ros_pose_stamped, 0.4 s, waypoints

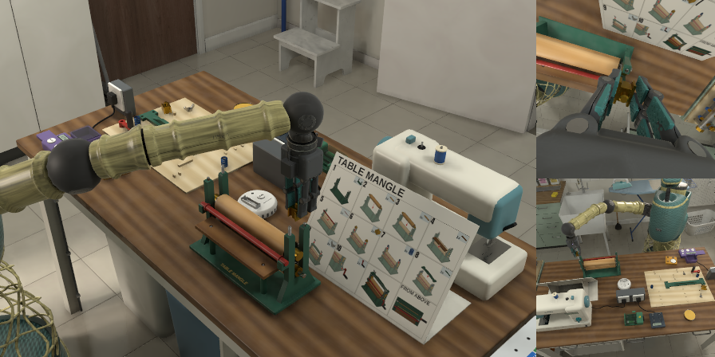R 984 -390 283, 0 0 -100, 56 -83 0, 27. Base. Camera 754 -1606 1204, 10 82 -57, 99 -13 -1
pose: {position: {x: 0.9840, y: -0.3900, z: 0.2829}, orientation: {x: 0.956, y: 0.294, z: 0.001, w: 0.002}}
gripper: {position: 0.0265}
base: {forward: 0.0000, left: 0.0000, turn_left: 0.000}

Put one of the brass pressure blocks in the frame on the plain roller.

pose: {position: {x: 0.9832, y: -0.3890, z: 0.2382}, orientation: {x: 0.955, y: 0.295, z: 0.002, w: 0.004}}
gripper: {position: 0.0000}
